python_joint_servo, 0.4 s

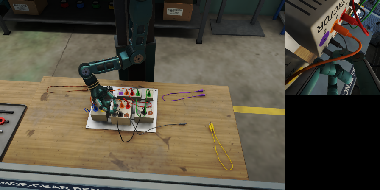R joints 81 -2 92 30 -103 -107, 294 -173 947, 81 50 -29, 27 12 96, 15, tips 0 29 105, 8 5 148, -8 5 149. Torso joints 825. Base. Camera 962 -138 1866, -63 11 -77, 17 99 0
arm.servo_j([1.406, -0.032, 1.601, 0.530, -1.806, -1.871])
arm.gripper.move(0.015)
arm.move_thumb(0.000, 0.029, 0.105)
arm.move_index(0.008, 0.005, 0.148)
arm.move_middle(-0.008, 0.005, 0.149)
torso.move(0.825)
base.move(0.000, 0.000, 0.000)

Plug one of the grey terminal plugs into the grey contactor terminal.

arm.servo_j([1.401, -0.036, 1.616, 0.521, -1.813, -1.857])
arm.gripper.move(0.016)
arm.move_thumb(0.000, 0.028, 0.105)
arm.move_index(-0.008, -0.005, 0.137)
arm.move_middle(0.008, -0.005, 0.137)
torso.move(0.824)
